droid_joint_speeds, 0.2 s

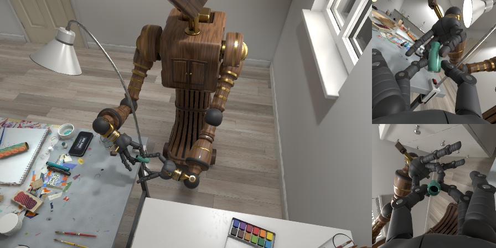R joints 32 15 93 -115 99 -77, 629 -153 170, 22 76 -61, 23 -65 -73, 21, tips 0 -20 145, 23 78 145, 0 19 146, -23 78 145. L joints 49 -12 28 -89 93 -158, 629 -125 150, -20 -96 17, -79 26 55, 25, tips 0 23 145, 23 -102 130, 0 -20 147, -23 -98 133. Torso joints 658. Camera 1242 157 1179, -64 -10 -76, -16 99 1

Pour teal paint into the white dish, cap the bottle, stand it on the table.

[0.00, 0.00, 0.00, 0.00, 0.00, 0.00, 0.95, 0.000, 0.000, 0.000, 0.000, 0.000, 0.000, 0.000, 0.000, 0.000, 0.000, 0.000, 0.000, 0.00, 0.00, 0.00, 0.00, 0.00, 0.00, 0.95, 0.000, -0.090, -0.042, 0.000, 0.024, 0.023, 0.000, 0.127, -0.074, 0.000, 0.029, 0.024, 0.000]
